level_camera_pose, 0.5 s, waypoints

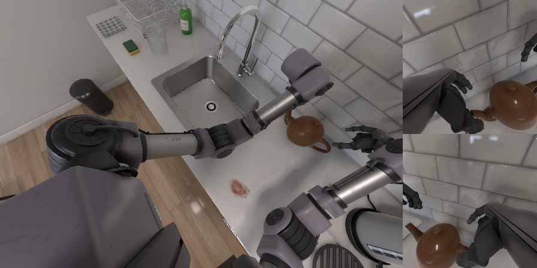R 513 491 176, -28 88 38, 81 0 59, 44, tips 15 6 124, 24 86 125, 5 44 74, -11 40 66, -27 38 59. L 398 496 333, 15 96 -21, -81 0 -59, 67, tips 15 -6 124, 24 -88 125, 5 -88 125, -14 -88 122, -36 -86 110. Base. Camera 1577, 0 93 36, 100 0 0
R628623294472588538581500559044t500500500i500500500m500500500r500500500l500500500 L599624333515596479419500441067t500500500i500500500m500500500r500500500l500500500 B500500500

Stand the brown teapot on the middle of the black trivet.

R630644294472588538580500560030t500508500i500490500l500501500 L601645333516596479420500440055t499495500i500506500m500506500r500509500l502505500
